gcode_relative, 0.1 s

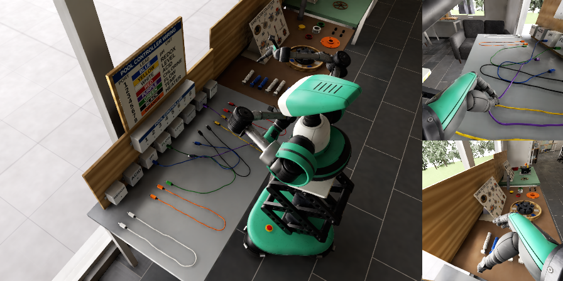R 495 -399 263, 70 1 -71, 1 -100 0, 96, tips 15 -12 123, 21 106 124, 4 106 125, -13 107 122, -28 104 102. L 310 11 42, 59 17 -79, 25 -97 -1, 0, tips 17 -41 125, 19 -52 126, 7 -45 63, -10 -43 56, -22 -42 51. Base. Camera -14 975 1353, 32 -52 -79, -85 -53 0

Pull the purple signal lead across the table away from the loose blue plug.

T2 G91 G1 X0.2 Y-0.1 Z-4.3
